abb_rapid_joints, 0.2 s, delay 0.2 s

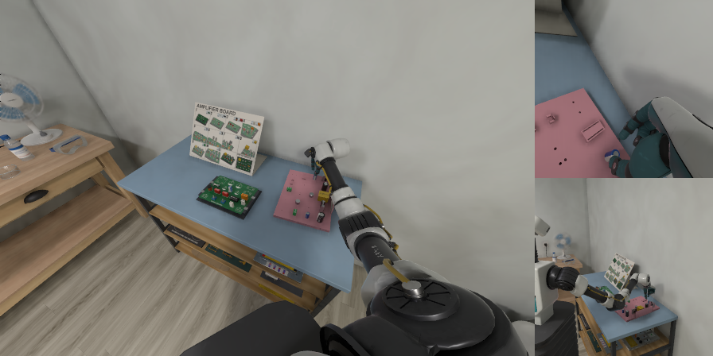R joints 36 36 68 26 -69 6, 571 -539 73, 0 0 -100, 94 -33 0, 13, tips 15 27 124, 15 67 126, 7 43 74, -10 40 66, -21 39 60. Torso joints 349. Base. Head -26 41. Camera 84 -43 636, 65 -32 -68, -44 -90 1
MoveAbsJ [35.7,35.6,68.1,26.0,-68.5,6.4], vmax, fine, tool0;
g_MoveTo 13.3;
Set_thumb [14.9,26.8,124.4];
Set_index [15.3,66.8,125.7];
Set_middle [6.6,43.4,73.9];
Set_ring [-9.9,40.0,66.1];
Set_little [-21.3,39.0,59.6];
Set_torso [349.4];
Set_base [0.0,0.0,0.0];
Set_head [-25.8,41.3];

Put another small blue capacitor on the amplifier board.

MoveAbsJ [35.8,36.1,65.9,26.3,-66.8,6.1], vmax, fine, tool0;
g_MoveTo 13.6;
Set_thumb [15.0,26.3,124.3];
Set_index [15.3,66.5,125.7];
Set_middle [6.6,43.8,73.4];
Set_ring [-9.9,40.0,65.9];
Set_little [-20.7,39.1,59.1];
Set_base [-0.2,-0.2,0.0];
Set_head [-25.6,41.3];
